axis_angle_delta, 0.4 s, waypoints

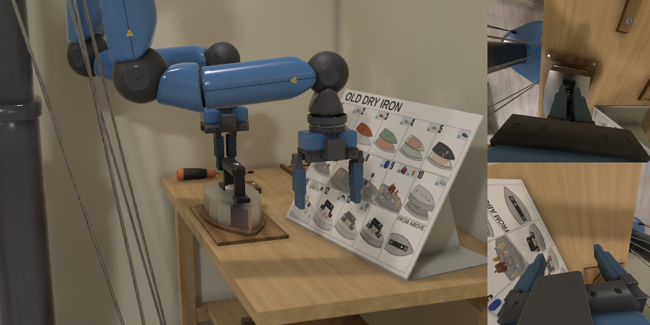R 420 -300 912, 0 1 -100, -100 0 0, 94. L 317 48 911, 0 0 -100, 100 0 0, 14. Base. Camera -77 -1615 1296, 25 94 -22, 97 -26 -3

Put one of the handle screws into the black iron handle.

right position: 0.1 -0.1 -0.1; rotation: -1.00 -0.08 0.01 0.5
left position: 0.0 0.0 -0.6; gripper: 0.0
base: 0.1 0.0 0.0
